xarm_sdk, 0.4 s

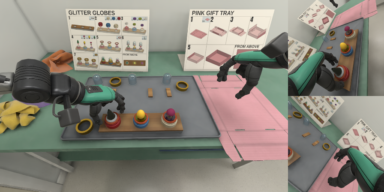R 453 -265 165, 0 1 -100, 99 17 0, 61, tips 15 9 124, 24 85 125, 6 85 126, -10 40 66, -21 39 59. L 407 111 77, -1 -2 -100, -66 75 0, 61, tips 15 -9 124, 24 -85 125, 6 -84 125, -10 -40 65, -22 -39 59. Base. Head 0 35. Camera 180 0 416, 68 0 -74, 0 -100 0
right.set_servo_cartesian([452.9, -265.5, 165.4, -179.9, -0.4, 99.9])
right.set_gripper_position(540)
right.move_thumb(14.6, 8.6, 124.2)
right.move_index(24.2, 84.7, 125.1)
right.move_middle(6.4, 84.6, 125.5)
right.move_ring(-9.8, 39.8, 65.8)
right.move_little(-21.4, 38.9, 59.2)
left.set_servo_cartesian([406.6, 111.4, 76.7, -179.8, -1.1, -138.4])
left.set_gripper_position(539)
left.move_thumb(14.9, -8.7, 124.5)
left.move_index(24.1, -84.8, 125.5)
left.move_middle(6.0, -84.4, 125.2)
left.move_ring(-10.2, -39.9, 64.8)
left.move_little(-21.6, -39.3, 58.8)
base.move(0.0, 0.0, 0.0)
head.move(-0.1, 35.1)

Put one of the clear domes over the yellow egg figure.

right.set_servo_cartesian([452.0, -280.5, 167.8, -179.8, -0.2, 97.7])
right.set_gripper_position(542)
right.move_thumb(14.6, 8.7, 124.2)
right.move_index(24.2, 84.0, 125.1)
right.move_middle(6.4, 84.8, 125.6)
right.move_ring(-9.8, 39.6, 65.1)
right.move_little(-21.2, 38.9, 59.3)
left.set_servo_cartesian([468.1, 96.9, 132.8, -180.2, -0.6, -123.4])
left.set_gripper_position(540)
left.move_thumb(15.0, -8.4, 124.5)
left.move_index(24.1, -85.4, 125.5)
left.move_middle(5.9, -84.6, 125.3)
left.move_ring(-10.3, -40.0, 66.2)
left.move_little(-20.8, -38.8, 59.3)
base.move(0.0, -0.1, 0.0)
head.move(-0.2, 35.2)
